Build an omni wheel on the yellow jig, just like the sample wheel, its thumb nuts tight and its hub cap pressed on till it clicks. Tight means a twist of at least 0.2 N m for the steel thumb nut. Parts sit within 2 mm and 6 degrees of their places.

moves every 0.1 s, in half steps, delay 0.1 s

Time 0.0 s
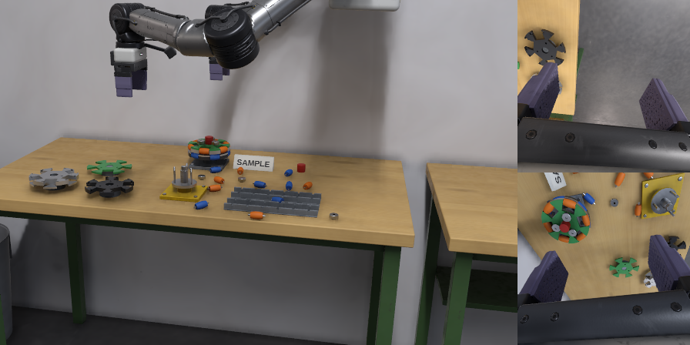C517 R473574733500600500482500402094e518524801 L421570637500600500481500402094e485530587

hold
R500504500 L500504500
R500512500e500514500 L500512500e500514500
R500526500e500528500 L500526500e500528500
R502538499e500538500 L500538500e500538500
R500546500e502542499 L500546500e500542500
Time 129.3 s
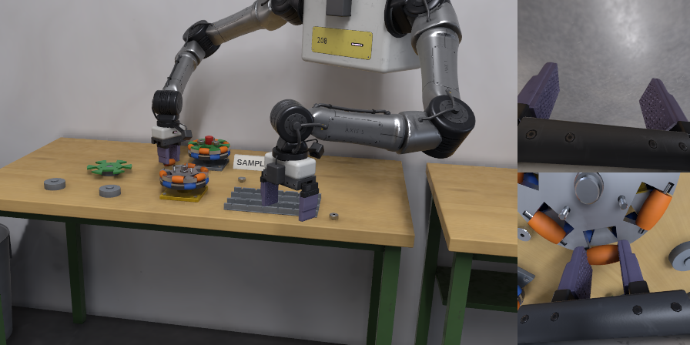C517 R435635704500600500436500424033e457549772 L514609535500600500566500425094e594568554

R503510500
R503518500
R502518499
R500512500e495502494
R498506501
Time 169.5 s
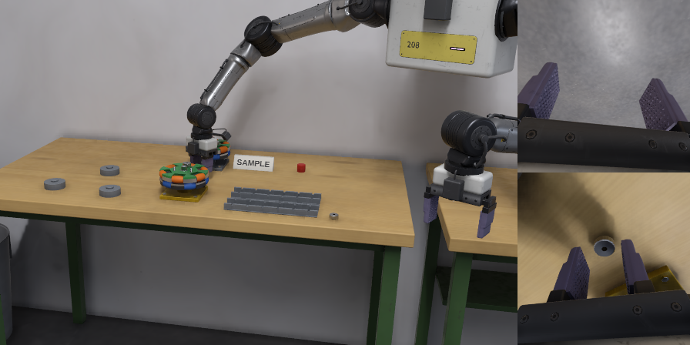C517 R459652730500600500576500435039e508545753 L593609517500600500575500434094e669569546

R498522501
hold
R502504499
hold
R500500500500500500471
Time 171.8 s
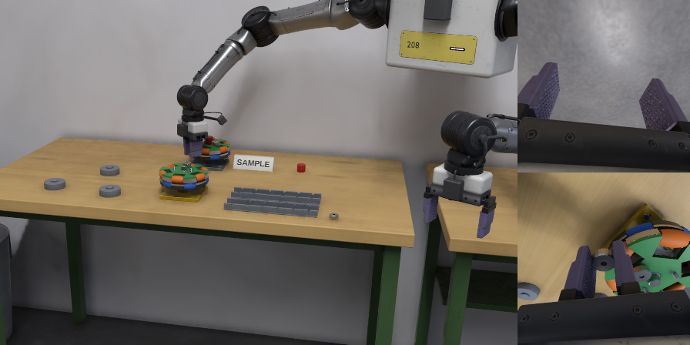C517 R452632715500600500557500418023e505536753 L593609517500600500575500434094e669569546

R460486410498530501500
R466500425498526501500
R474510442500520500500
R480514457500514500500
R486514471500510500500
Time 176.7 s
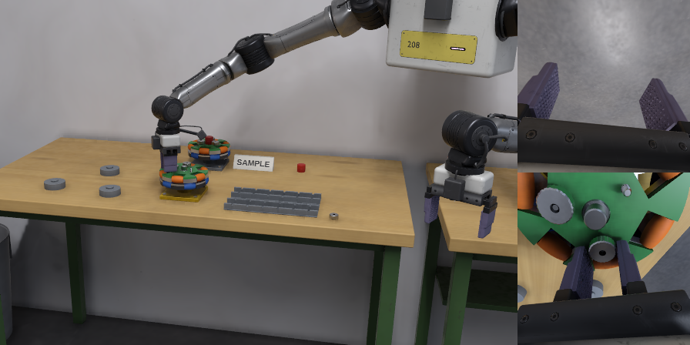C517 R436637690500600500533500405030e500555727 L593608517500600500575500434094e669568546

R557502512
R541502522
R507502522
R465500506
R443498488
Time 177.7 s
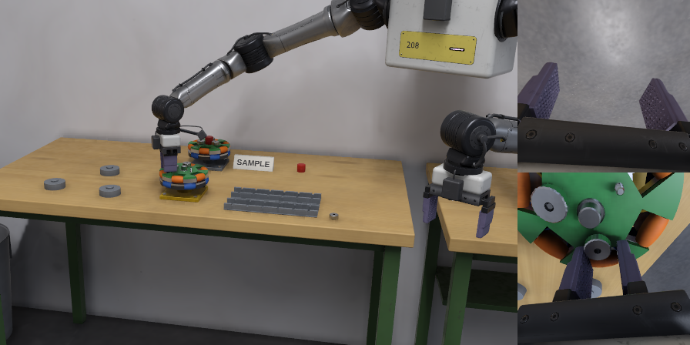C517 R438637690499600500532500405031e500553729 L593609517500600500575500434094e669569546

R508502521
R463500508
R443498488
R460498480
R493496480
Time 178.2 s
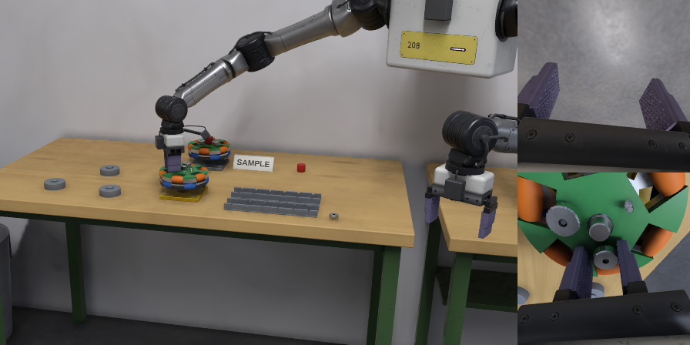C517 R438638691500600499533499406031e500554729 L594608517500600500575500434094e669569546

R534500495
R555502514
R543502520
R507502522
R465500506
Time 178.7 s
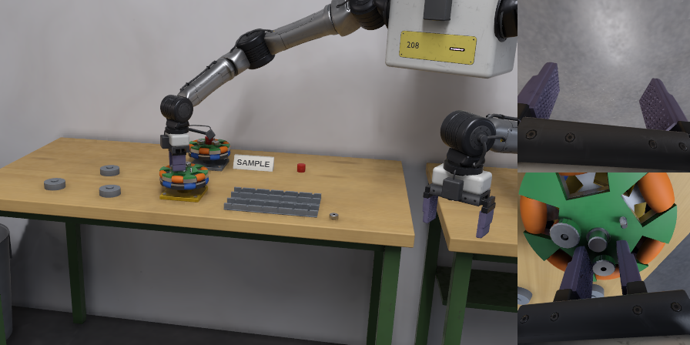C517 R444637692500600500533500405030e501552735 L593609517500600500575500434094e669569546

R442498489
R460498480
R494498479
R534500495e503484528
R557502512
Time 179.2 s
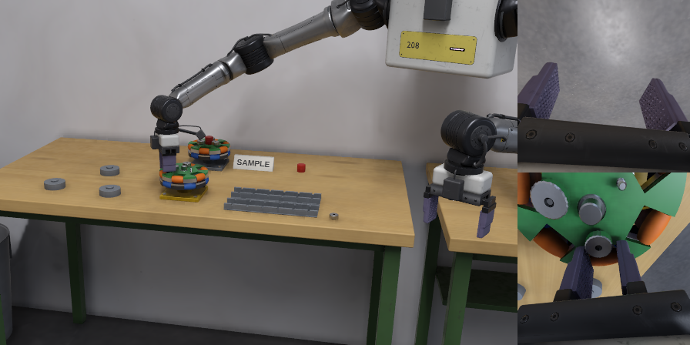C517 R436637689500600500533500405031e499555727 L593609517500600500575500434094e669569546

R541502522
R507502522
R465500506
R443498488
R460498480
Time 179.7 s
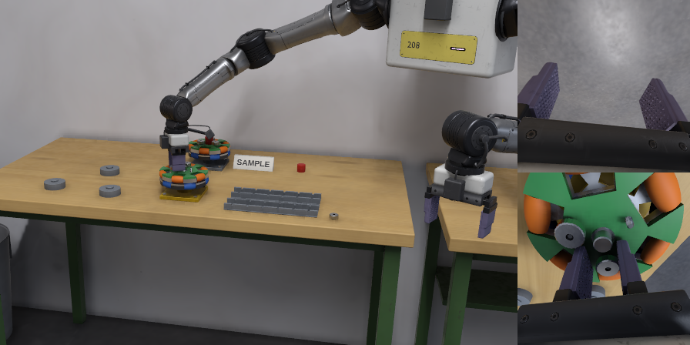C517 R441638692500600499533499406031e500552733 L594609517500600500575500434094e669569546

R493496478
R532500493
R554502512
R541502522
R508500524
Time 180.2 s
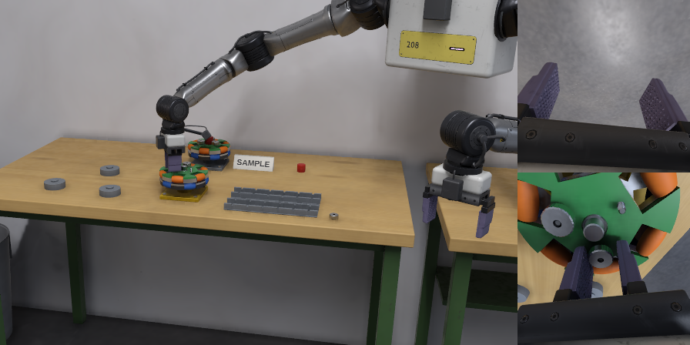C517 R442637691499600500533500405031e500552733 L593609517500600500575500434094e669569546

R465498506
R443498488
R463498490
R496498495
R510500497
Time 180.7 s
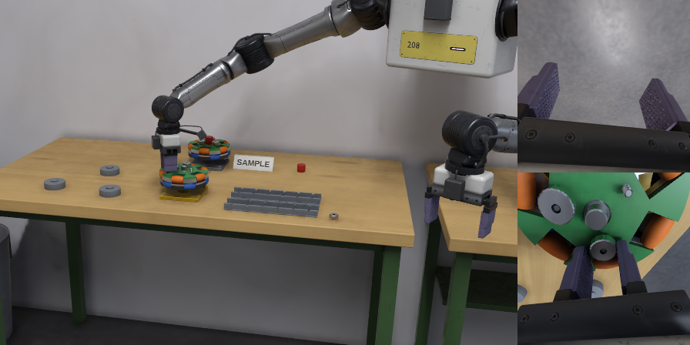C517 R437637690500600499533499405031e500554728 L593608517500600500575500434094e669569546

hold
hold
hold
R496498491
R496498485
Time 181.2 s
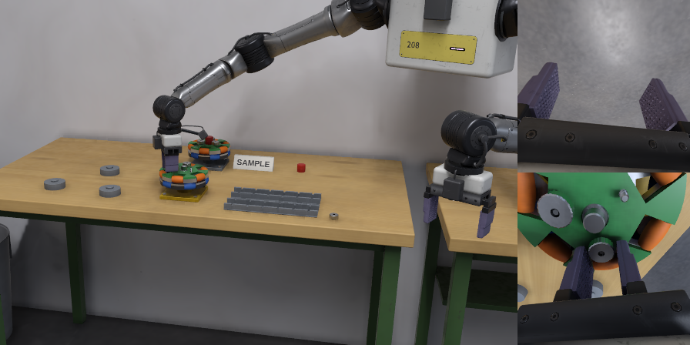C517 R438637690500600500533500405030e500554729 L593609517500600500575500434094e669569546

R522498496
R550500510
R541500522
R510502523
R465500506
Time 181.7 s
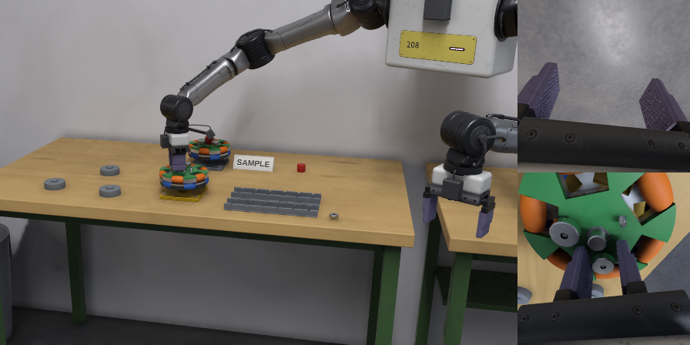C517 R444637692500600500533500405030e501551735 L593609517500600500575500434094e669569546

R442498489
R459498478
R494498479e494498482
R535500494
R555500514
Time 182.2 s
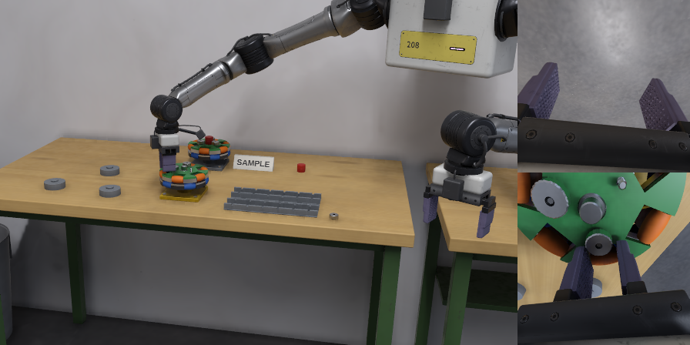C517 R436637689500600500533500405031e499554727 L593609517500600500575500434094e669569546

R541504522
R510504523
R465500506
R444498489500496500500
R465496486501478502500
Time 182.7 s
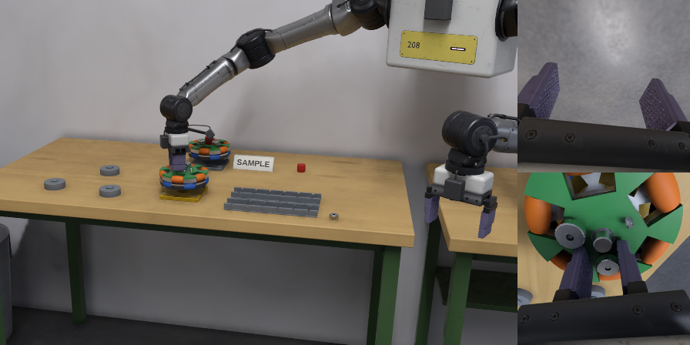C517 R441637692500600500533500406031e500552733 L594609517500600500575500434094e669569546

R497494490501456502500
R510498493500446500500
R508502494500446500500
R505500494500446500500
R504500495500448500479
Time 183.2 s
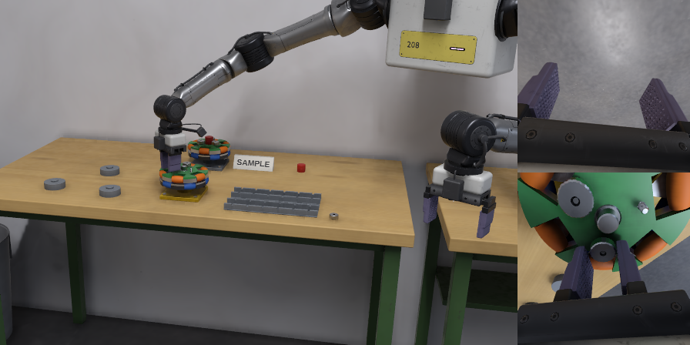C517 R438637689500600500565500424030e500553729 L593609517500600500575500434094e669569546

R502500499500468500500
hold
hold
hold
hold
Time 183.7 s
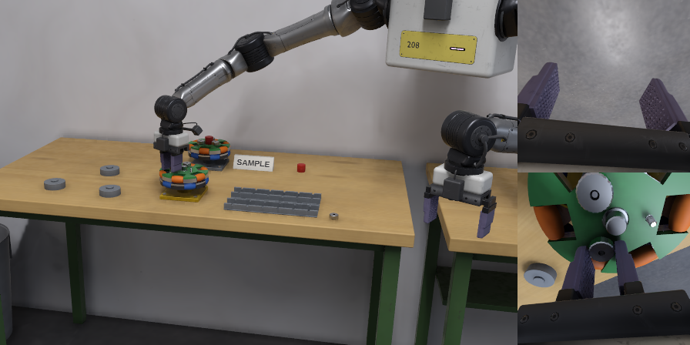C517 R439637689500600500582500443025e500553729 L593609517500600500575500434094e669569546

hold
hold
R498500501500514500500
R497500502500530500500
R497500502500536500500
R497500502500534500500
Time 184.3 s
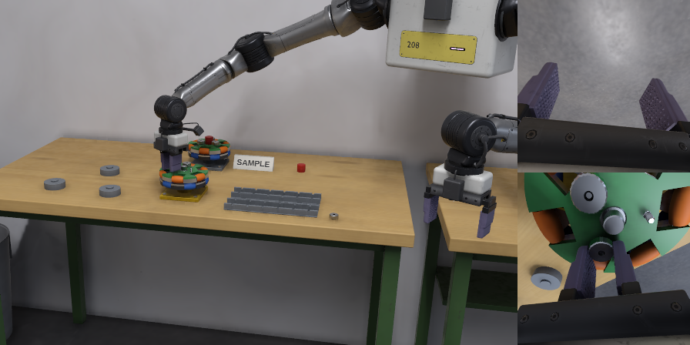C517 R439637689500600500575500434024e500553729 L593609517500600500575500434094e669569546

R498500504500536500500
R498500504500536500500
R500500503500526500500e497494500
R498500501500518500500
R498500501500514500500
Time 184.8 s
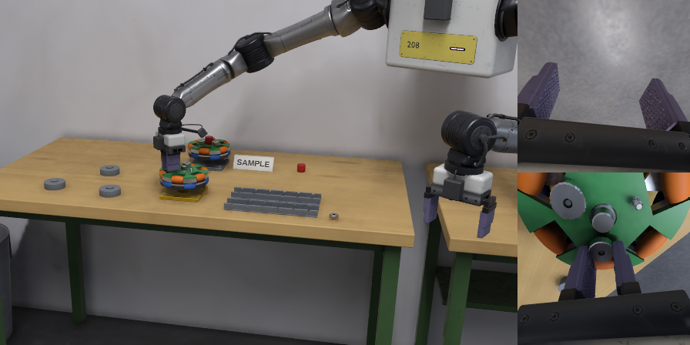C517 R438637690500600500553500415023e500553729 L593609517500600500575500434094e669569546

R500500500500494500500
hold
hold
R500500500500498500500
hold
R501500502500506500500
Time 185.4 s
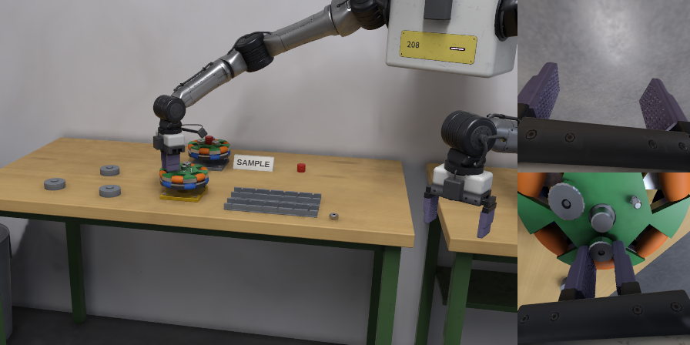C517 R438637690500600500552500415023e499553729 L593609517500600500575500434094e669569546

R500500503500520500500
R500500503500534500500
R498500504500540500500
R498500504500540500500
R499500506500542500500
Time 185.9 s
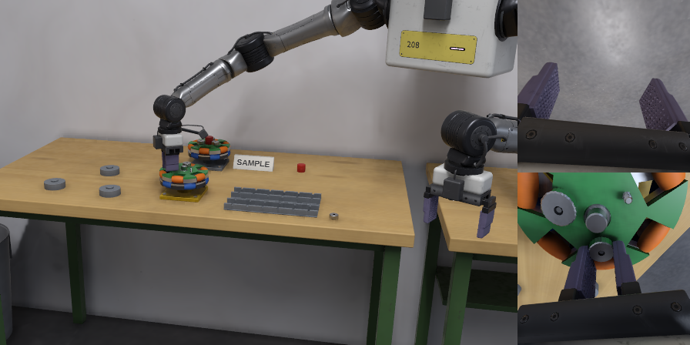C517 R438637690500600500535500406023e500553729 L593609517500600500575500434094e669569546

R499500506500542500500
R501500504500542500500
R500500503500542500500
R498500504500540500500
R501500504500540500500
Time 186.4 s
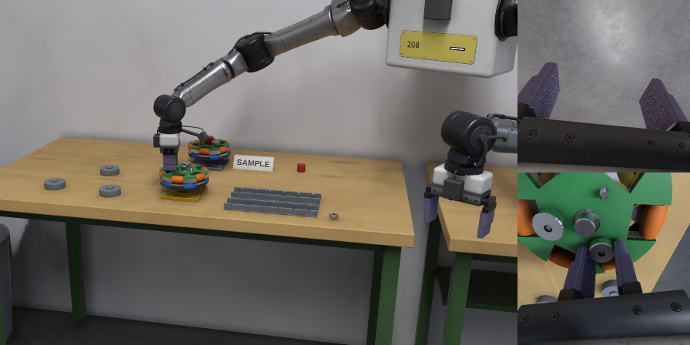C517 R438637691500600500500500400025e500554730 L593609517500600500575500434094e669569546

R501500504500540500500
R501500504500540500500
R501500504500538500500
R502500503500530500510
R501500502500516500508
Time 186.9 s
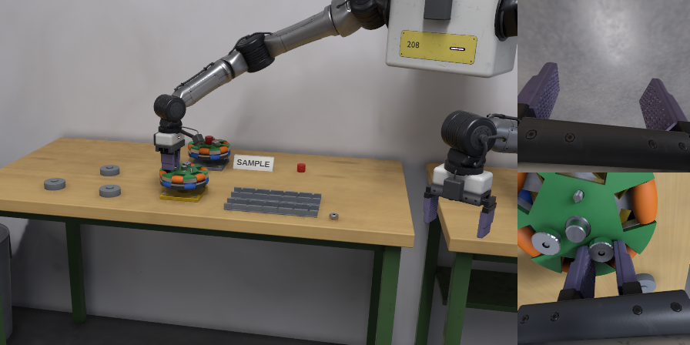C517 R438637692500600500464500407025e500554731 L593609517500600500575500434094e669569546

hold
hold
hold
hold
hold
